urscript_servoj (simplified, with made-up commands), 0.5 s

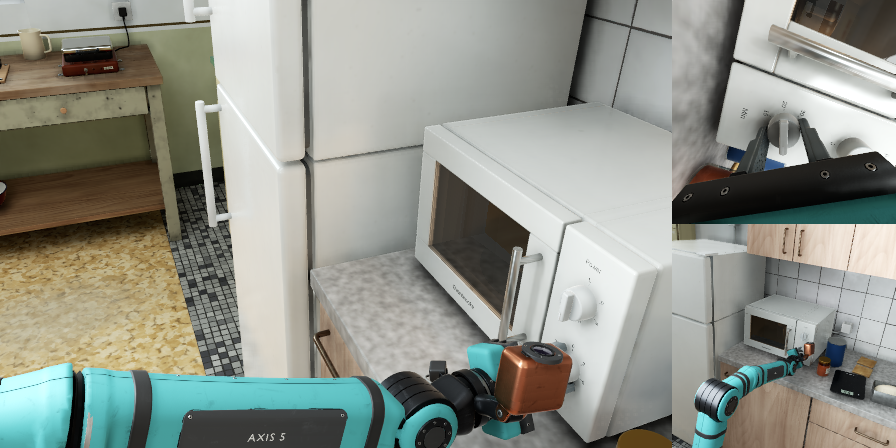R joints 20 12 98 -13 -18 70, 937 -295 49, 96 -27 -5, 18 51 84, 41. Camera 324 -563 607, 56 66 -49, 76 -65 0
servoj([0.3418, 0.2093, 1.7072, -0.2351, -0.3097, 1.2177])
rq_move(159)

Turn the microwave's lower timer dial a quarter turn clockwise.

servoj([0.3455, 0.2139, 1.7147, -0.2502, -0.3551, 1.5600])
rq_move(252)
